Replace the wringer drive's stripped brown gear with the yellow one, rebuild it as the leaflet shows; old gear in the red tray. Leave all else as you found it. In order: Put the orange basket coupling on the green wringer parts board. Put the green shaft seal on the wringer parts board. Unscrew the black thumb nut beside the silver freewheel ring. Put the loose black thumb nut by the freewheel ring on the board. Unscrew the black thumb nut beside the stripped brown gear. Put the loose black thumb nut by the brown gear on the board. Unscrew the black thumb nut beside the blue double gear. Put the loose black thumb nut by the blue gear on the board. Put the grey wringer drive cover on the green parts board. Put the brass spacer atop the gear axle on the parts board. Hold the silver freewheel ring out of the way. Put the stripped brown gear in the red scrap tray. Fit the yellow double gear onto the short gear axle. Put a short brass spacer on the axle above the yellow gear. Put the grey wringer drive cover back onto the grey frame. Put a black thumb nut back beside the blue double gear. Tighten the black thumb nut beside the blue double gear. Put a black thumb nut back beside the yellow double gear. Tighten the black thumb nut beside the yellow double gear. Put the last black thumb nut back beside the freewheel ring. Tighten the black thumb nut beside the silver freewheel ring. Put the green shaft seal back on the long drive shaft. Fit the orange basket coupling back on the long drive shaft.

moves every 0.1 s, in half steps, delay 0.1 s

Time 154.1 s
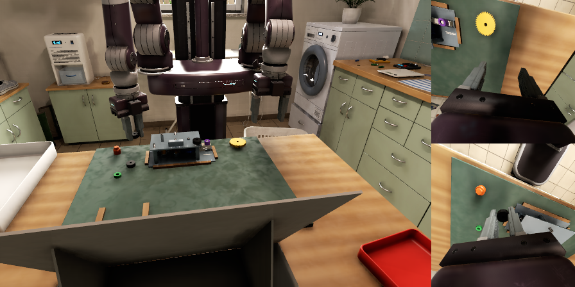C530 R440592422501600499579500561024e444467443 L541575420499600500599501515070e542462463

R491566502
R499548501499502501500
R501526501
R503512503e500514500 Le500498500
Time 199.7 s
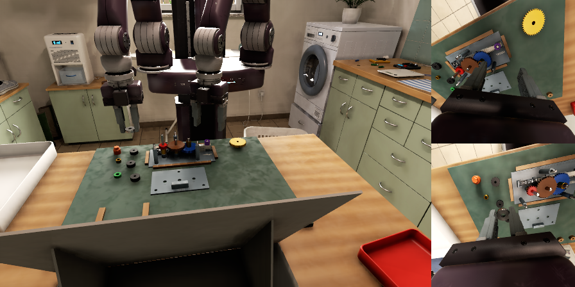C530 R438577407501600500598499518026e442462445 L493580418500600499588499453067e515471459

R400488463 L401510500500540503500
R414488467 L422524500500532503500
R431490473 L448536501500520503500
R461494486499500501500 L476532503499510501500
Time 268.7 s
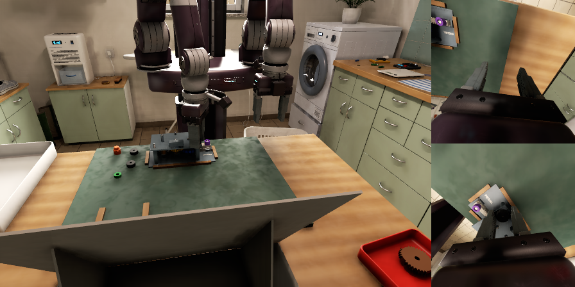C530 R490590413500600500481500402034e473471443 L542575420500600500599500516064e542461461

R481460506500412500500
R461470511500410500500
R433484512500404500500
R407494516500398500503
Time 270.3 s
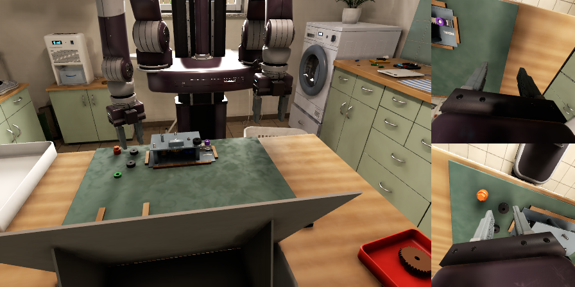C530 R438597421501600500577500563042e441473439 L542575420500600500599500516064e542461461

R500502503
hold
hold
hold
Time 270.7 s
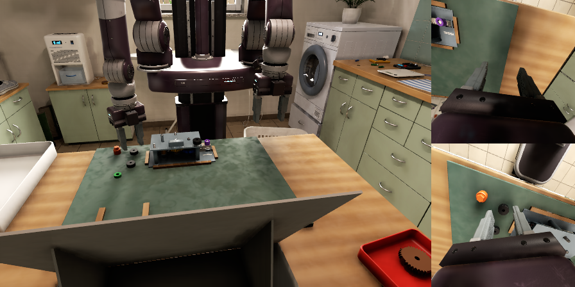C530 R438598422500600499578500563042e441473439 L542574420500600500599500516064e542461461

hold
R501510501500500500492
R501524501
R501528501
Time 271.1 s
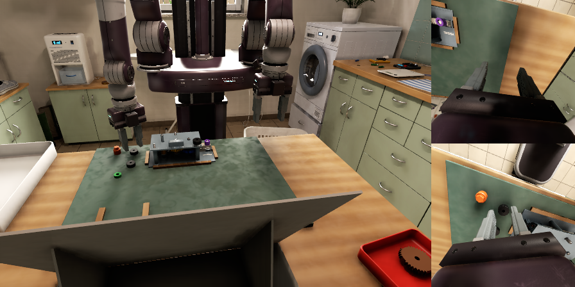C530 R438601422500600500578500563034e441476437 L542574420500600500599500516064e542461461

R501526501
R501518501
hold
R501500501
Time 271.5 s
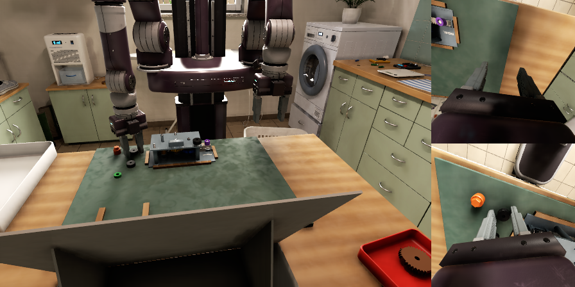C530 R439605421500600500578500563034e441479434 L542575420500600500599500516064e542461461

R500500503499500501466
hold
hold
hold
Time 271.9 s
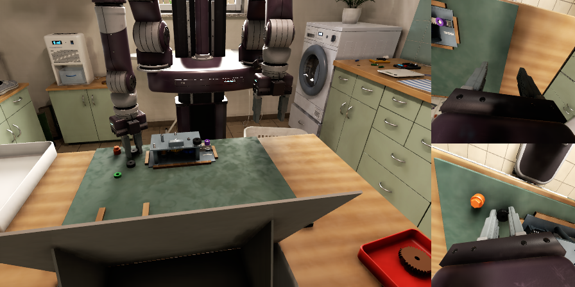C530 R439605421500600499578501563025e441479434 L542574420500600500599500516064e542461461

R501498501
hold
hold
hold
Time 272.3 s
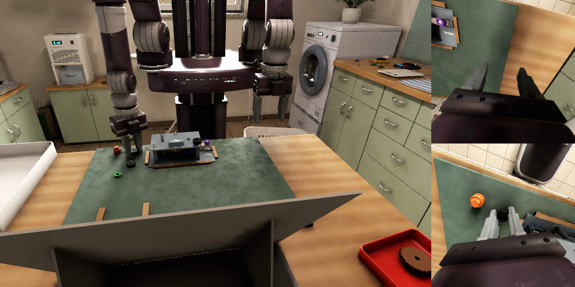C530 R439605421500600499578501563025e441479434 L542574420500600500599500516064e542461461

R501476501500466500500e502482517
R501454501500430500500e504464534
R501444504500408500500e506456543
R507440505500400500500
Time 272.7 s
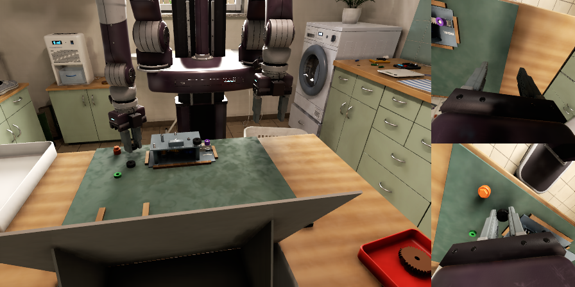C530 R439598421500600498544501590025e442473440 L542574420500600500599500516064e542461461

R522440507500398500500
R538442509501396501500
R552452513501396501500
R561462515501396499500
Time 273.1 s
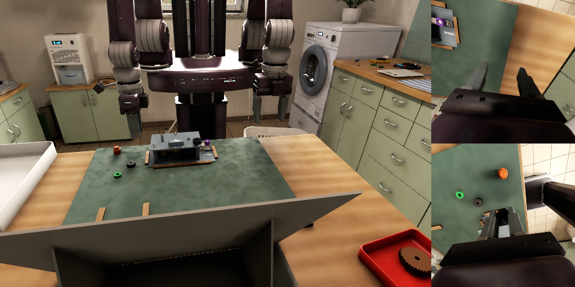C530 R446586423499600498469501595025e448464450 L542575420500600500599500516064e542461461

R570474515501396499500
R573484515501394499500
R576486516501394499500
R573488515501398499500
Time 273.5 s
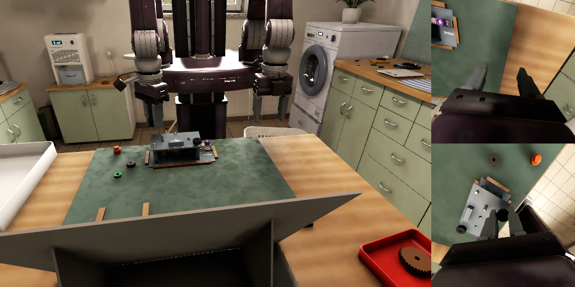C530 R461581425499600499411500546025e456461455 L542575420500600500599500516064e542461461

R564500515501414499500
R549512513500434497500
R526516509500462497500
R508516503
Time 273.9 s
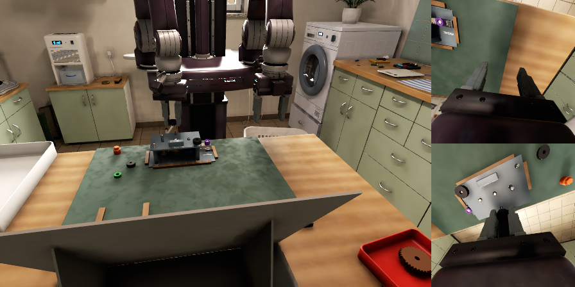C530 R472583428499600499400499497025e461462455 L542575420500600500599500516064e542461461

R501510501
R499506501
hold
hold
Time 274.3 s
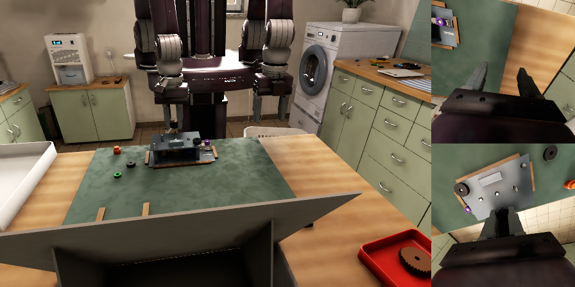C530 R472585427500600499400500497025e462463453 L542575420500600500599500516064e542461461

hold
hold
R500500503
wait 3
R500504503500486500500
R501510504501474501500
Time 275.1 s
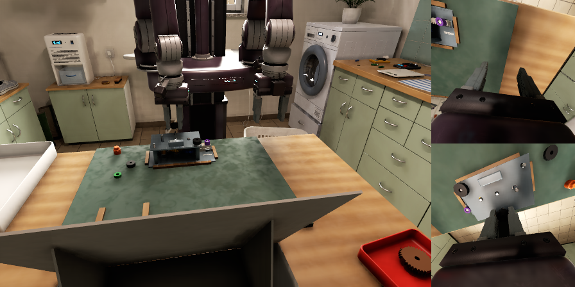C530 R472585428500600499400500493025e462463453 L542574420500600500599500516064e542461461

R501512504500480500500
R500512503
R498514504
R499516501500500500500
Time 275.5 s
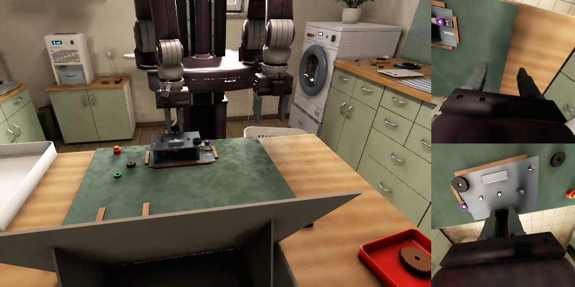C530 R472588428500600499401500484025e463466450 L542574420500600500599500516064e542461461

R499512501
hold
hold
R501500501500546500504
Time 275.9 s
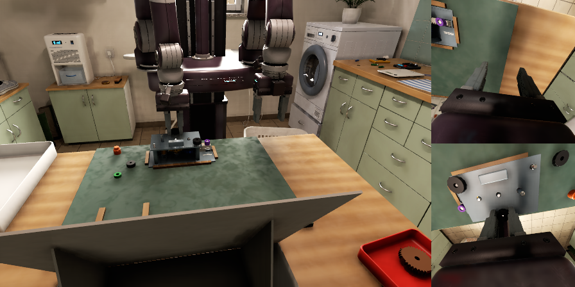C530 R472590428500600499401500484025e463467449 L542574420500600500599500516064e542461461

R501500501500592500500
R500500500500610500500
R500500500500612500500
R499500501499612501500
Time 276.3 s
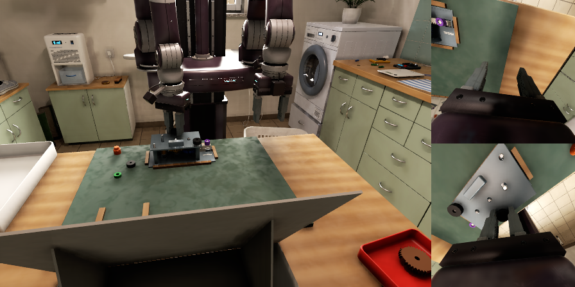C530 R472590428500600500411500546025e463467449 L542574420500600500599500516064e542461461

R499500501499612501500
R499500501500612500500
R499500501500610500500
R499500501500610500500
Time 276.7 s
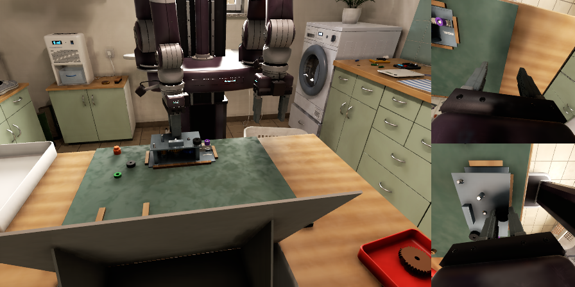C530 R472590428500600499484501599025e464467449 L542575420500600500599500516064e542461461

R500500503500610500500
R500500503500612500500
R498500504500610500500e498502504
R498500504500610500500
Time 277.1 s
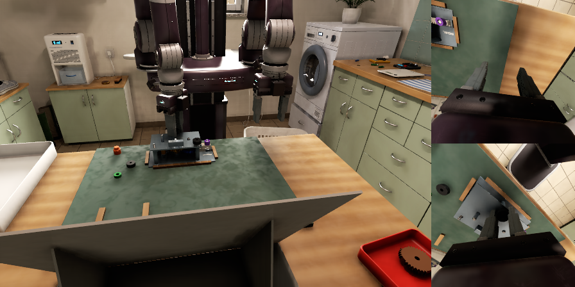C530 R472590428500600499562500579025e463467449 L542575420500600500599500516064e542461461

R498500504500612500500
R500500503500612500500
R500500503500610500500
R500500503500610500500
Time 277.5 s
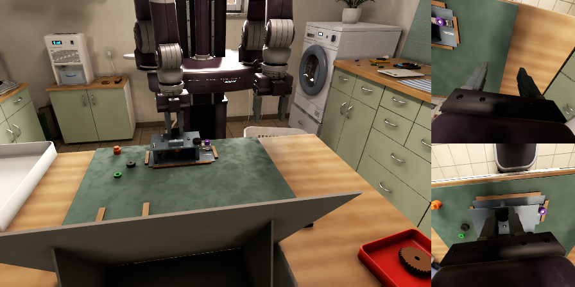C530 R472590428500600499598500517025e463467450 L542574420500600500599500516064e542461462

R500500503500612500500
R501500504500612500500e500504506 Le500498500
R501500504500612500500
R503500503500610500500
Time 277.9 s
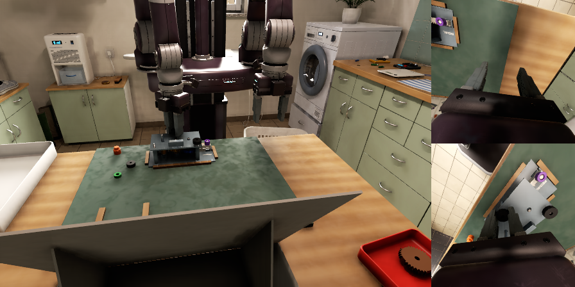C530 R472590428500600499579499439025e463467450 L542574420500600500599500516064e542461462

R503500503500610500500
R503500503500610500500
R501500501500610500500
R501500501500610500500
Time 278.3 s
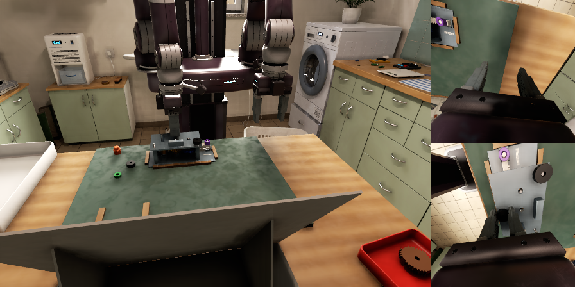C530 R472590428500600499499499400025e463467450 L542574420500600500599500516064e542461461

R501500501500612500500
R503500500500612500500
R503500500500602500510e500504506 Le500498500
R503500500500564500507
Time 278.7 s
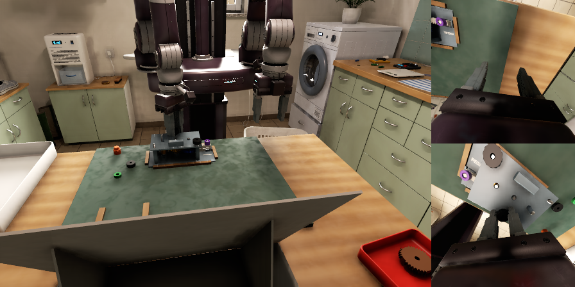C530 R472590428500600499427500432025e463467451 L542574420500600500599500516064e542461461

R503500500500524500500
hold
R499498501500492500500
R499498501500452500500
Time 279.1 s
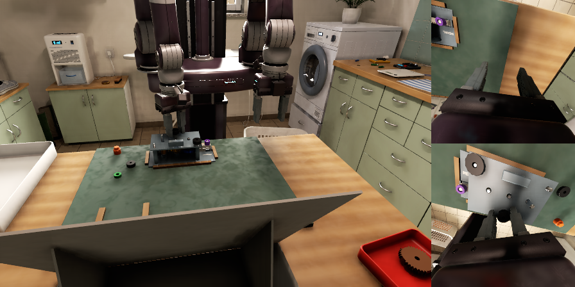C530 R472590428500600500421500439032e463468451 L542575420500600500599500516064e542461461

R500498503500412500500
R500498503500394500500
R499498501500390500500
R499500501500388500500
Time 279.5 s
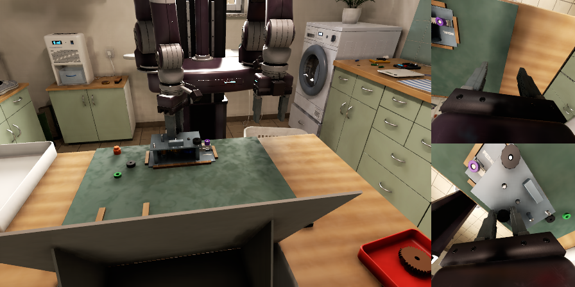C530 R472590428499600499482499402032e463467451 L542575420500600500599500516064e542461461

R500500503501390499500
R500498503501390499500
R500498503500390500500
R501498501500388500500
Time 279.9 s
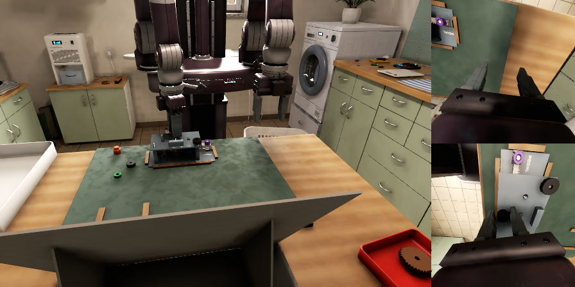C530 R472590428500600500560500420032e463467450 L542575420500600500599500516064e542461461

R500498503500390500500
R499498501500390500500
R499498501500388500500
R500500503501390499500
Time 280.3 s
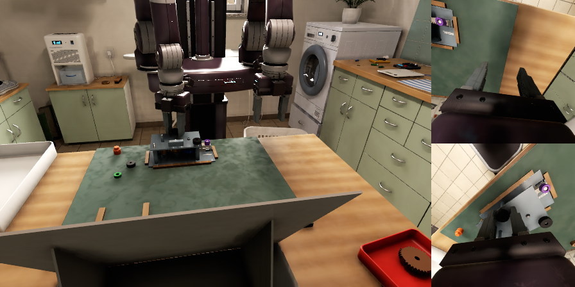C530 R472590428500600499598500480032e463467450 L542575420500600500599500516064e542461461

R500500503500390500500
R499498501500390500500
R500498503500388500500
R500498503500390500500
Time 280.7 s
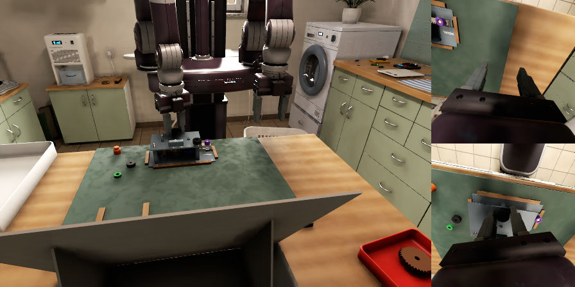C530 R472590428500600499581500559032e463467450 L542575420500600500599500516064e542461461

R500498503500390500500
R499500501500388500500
R499500501500388500500
R501498501500390500500
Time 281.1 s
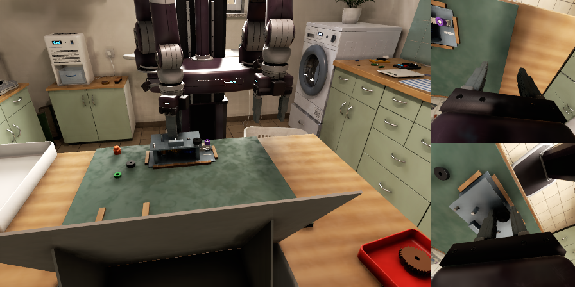C530 R472590428500600500501500600032e463467449 L542575420500600500599500516064e542461461

R500498503500390500500
R500498503500390500500
R499498501500390500500
R499498501500388500500
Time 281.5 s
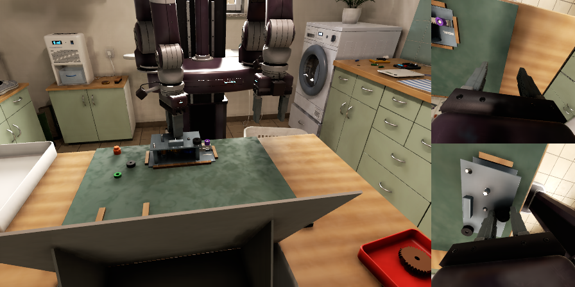C530 R472590428500600500435500576032e464467449 L542575420500600500599500516064e542461461

R500500503499390499500
R500500503499390499500
R500498503500398500500
R499498501500434500500
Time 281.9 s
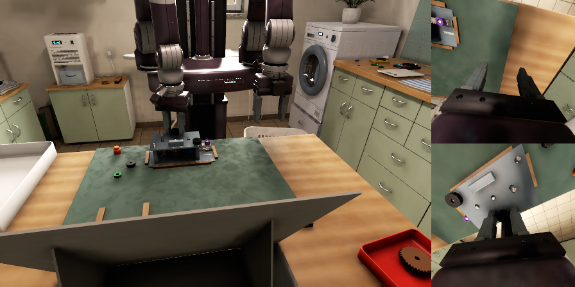C530 R472590428500600499400500504032e464467449 L542575420500600500599500516064e542461461

R500498500
hold
hold
R500498503500500500488
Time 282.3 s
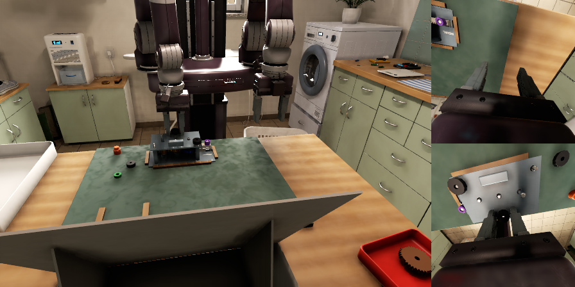C530 R472590428500600500401500484032e464467449 L542575420500600500599500516064e542461461

hold
hold
hold
R500498503500508500500
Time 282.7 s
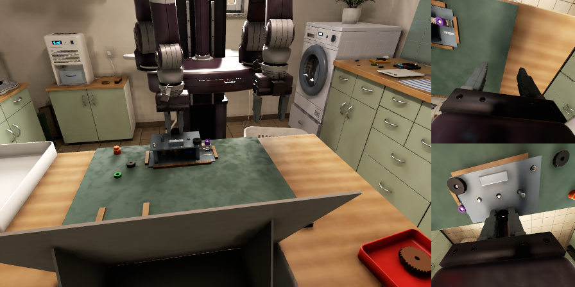C530 R472590428500600500401500484025e464467449 L542575420500600500599500516064e542461461

R500500503500546500493
R500500503500588500504
R500500503500608500500
R500500503499610501500
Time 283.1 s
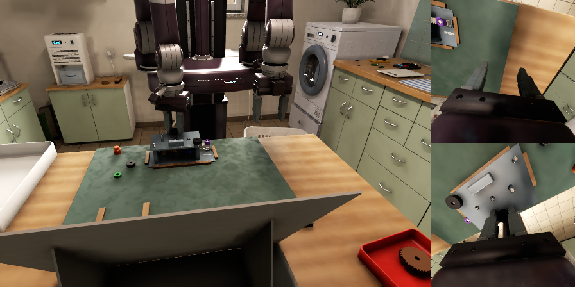C530 R472590428500600500407500537025e464467449 L542574420500600500599500516064e542461461

R500500503499610501500
R501500501500612500500
R501500501500612500500
R501500501500610500500
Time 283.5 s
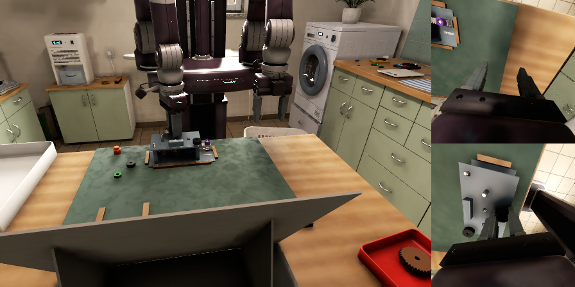C530 R472590428500600499455501590025e464467449 L542575420500600500599500516064e542461461

R501500501500610500500
R501500501500610500500
R501500501500612500500
R501500501500610500500e498504507 Le500498500
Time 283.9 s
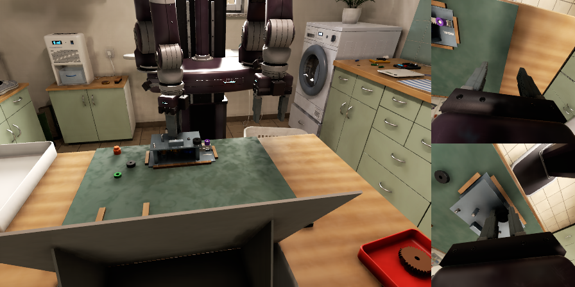C530 R472590428500600500536500593025e464467449 L542574420500600500599500516064e542461461

R501500501500610500500
R501500501500610500500
R500500500500610500500
R500500500499612501500
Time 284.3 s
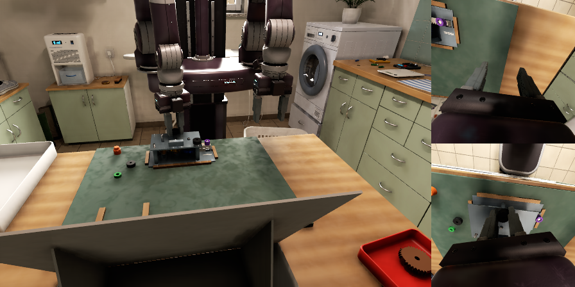C530 R472590428500600500593500537025e463467450 L542574420500600500599500516064e542461461

R500500500499612501500
R501500501500610500500
R500500500500610500500
R500500500500610500500
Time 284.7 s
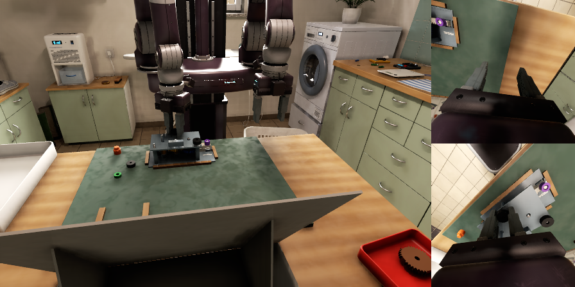C530 R472590428500600500585500448025e463467450 L542574420500600500599500516064e542461461

R499500501499612501500
R500500503499612501500
R500500503500610500500
R500500503500610500500
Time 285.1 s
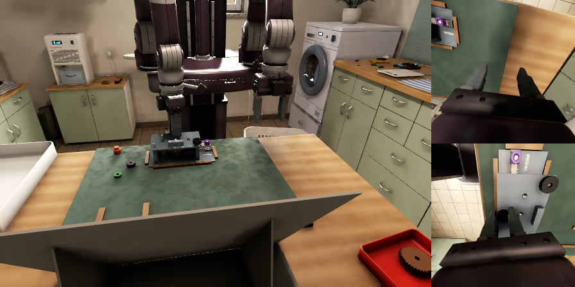C530 R472590428500600500519500402025e463467450 L542575420500600500599500516064e542461461

R500500503500612500500
R500500503500612500500
R500500503500610500500
R500500503500604500510
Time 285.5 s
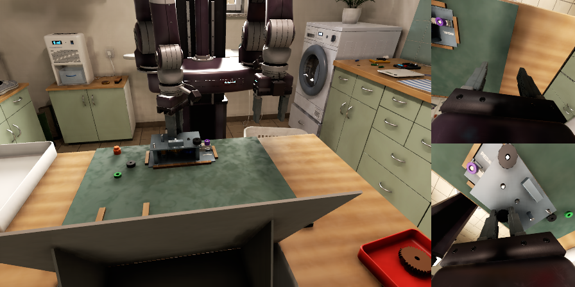C530 R472590428500600500440500420025e463467449 L542575420500600500599500516064e542461461

R500498503500564500507
R500498503499522501500
hold
R500500503500492500500
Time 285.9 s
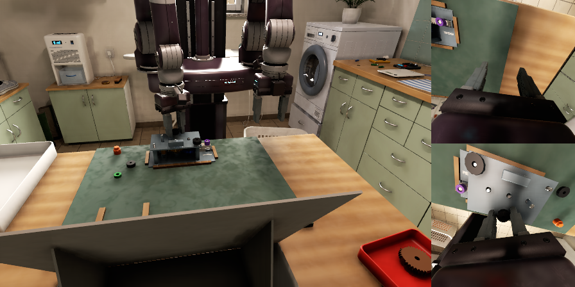C530 R472590428500600499420499440032e464467450 L542574420500600500599500516064e542461461

R499500501500454500500
R500498500500412500500
R501498501500392500500
R500498503500390500500
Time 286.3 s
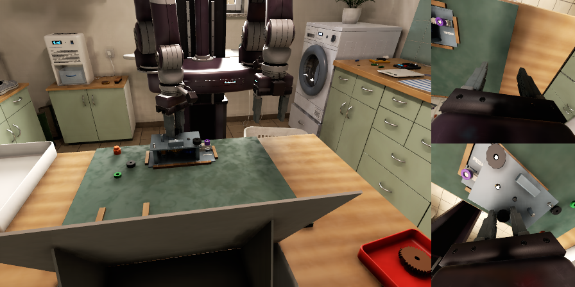C530 R472590428500600499453499412032e464467449 L542575420500600500599500516064e542461461

R500498503500390500500
R499498501501390499500
R499500501501390499500
R499500501500390500500
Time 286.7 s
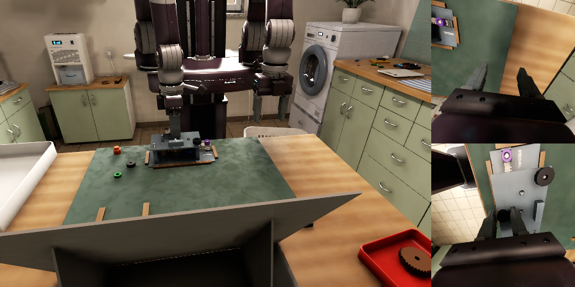C530 R472590428500600500533500406032e464467449 L542575420500600500599500516064e542461461

R500498503500390500500
R500498503500388500500
R500498503500388500500
R500498503500390500500
